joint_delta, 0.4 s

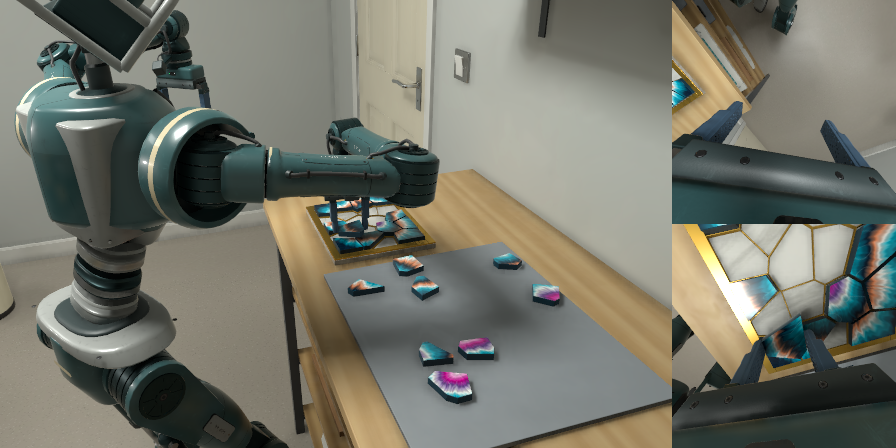R joints 80 44 -88 107 -98 88 14, 437 -176 57, 0 -1 -100, 75 -66 0, 55. L joints 113 63 -87 121 -69 104 -106, 354 255 258, 0 0 -100, -23 97 0, 110. Torso joints 406. Base. Camera -420 -891 619, 67 59 -45, 65 -76 -4

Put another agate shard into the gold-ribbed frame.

R498453496475493496445496 B500500500
